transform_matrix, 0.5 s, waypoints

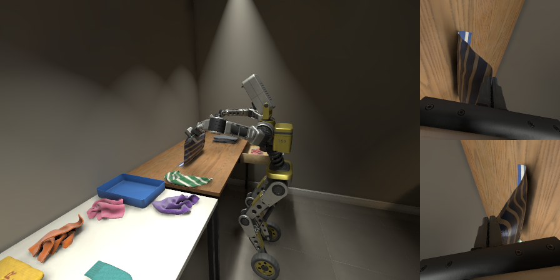R 609 -228 1061, 69 38 -62, -66 -3 -75, 2. L 595 153 1037, 71 -31 -63, 67 4 74, 2. Base. Camera -61 1247 1430, 38 -88 -29, -92 -38 -3
right matrix: 0.298 -0.664 0.686 0.609 -0.926 -0.026 0.377 -0.228 -0.232 -0.747 -0.623 1.061; gripper: 0.002
left matrix: 0.207 0.670 0.713 0.595 0.950 0.037 -0.310 0.153 -0.234 0.742 -0.628 1.037; gripper: 0.002
base: 0.000 0.000 0.000

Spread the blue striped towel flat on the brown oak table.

right matrix: 0.287 -0.696 0.658 0.561 -0.928 -0.031 0.372 -0.230 -0.239 -0.717 -0.655 1.026; gripper: 0.000
left matrix: 0.200 0.693 0.693 0.550 0.951 0.034 -0.307 0.152 -0.236 0.721 -0.652 1.007; gripper: 0.000
